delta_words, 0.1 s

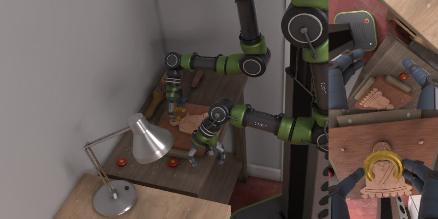R -128 1169 1415, 1 100 1, 38 -1 93, 70, tips 0 -44 145, 12 43 146, -12 43 146. L -19 1115 1048, 0 100 1, -99 1 -13, 75, tips 0 47 145, 12 -45 147, -12 -45 146. Base. Camera 1275, -10 63 77, 99 16 0

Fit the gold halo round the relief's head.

R left 20 down 31 away 9 tipaway 0 close 15t500516498i500487499m500487499 L right 0 tipaway 0 close 1t500500500i500500500m500499499 B500500500
